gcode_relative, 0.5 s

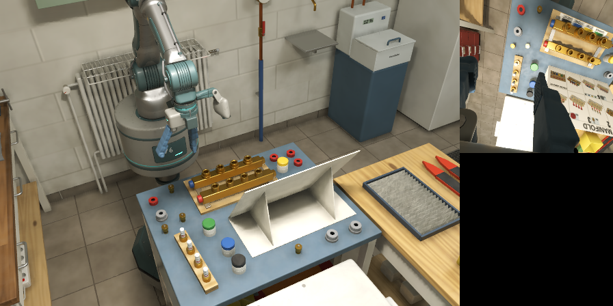R 542 -22 1199, 0 0 -100, 0 100 0, 90. Base. Camera 1512 -313 1973, -72 31 -63, 43 90 -5

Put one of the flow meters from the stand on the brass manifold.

G91 G1 X0.6 Y-0.4 Z-50.7
